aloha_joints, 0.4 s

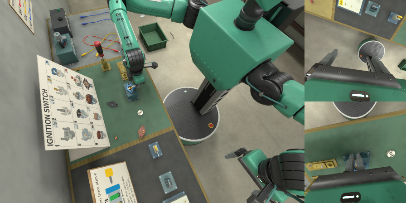R joints 94 42 -97 122 90 -85 -92, 465 -139 60, 0 0 -100, 13 99 0, 9. L joints 9 106 14 126 116 -99 38, 372 422 255, 0 0 -100, 0 -100 0, 110. Torso joints 575. Base. Camera 631 279 765, -24 -37 -90, -87 49 3
[0.155, 1.844, 0.242, 2.193, 2.029, -1.722, 0.671, 1.00, 1.636, 0.726, -1.689, 2.135, 1.570, -1.477, -1.610, 0.08, 0.575, 0.000, 0.000, 0.000]

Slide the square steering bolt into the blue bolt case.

[0.152, 1.846, 0.243, 2.192, 2.030, -1.720, 0.670, 1.00, 1.620, 0.725, -1.698, 2.130, 1.550, -1.467, -1.612, 0.08, 0.575, 0.000, 0.000, 0.000]
